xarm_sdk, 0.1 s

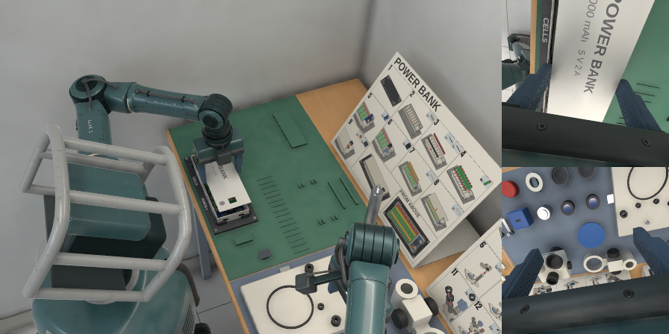R 376 -178 270, 0 0 -100, 0 100 0, 110. L 330 364 56, 0 1 -100, 100 0 0, 79. Base. Camera 85 -511 1125, 23 61 -76, 93 -36 -1
right.set_servo_cartesian([376.4, -178.4, 270.2, -180.0, 0.0, 180.0])
right.set_gripper_position(850)
left.set_servo_cartesian([329.6, 363.6, 55.8, 179.8, -0.3, 90.0])
left.set_gripper_position(608)
base.move(0.0, 0.0, 0.0)

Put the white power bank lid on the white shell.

left.set_servo_cartesian([325.0, 360.0, 52.8, 179.7, -0.3, 90.0])
left.set_gripper_position(529)
base.move(-0.1, 0.1, 0.0)
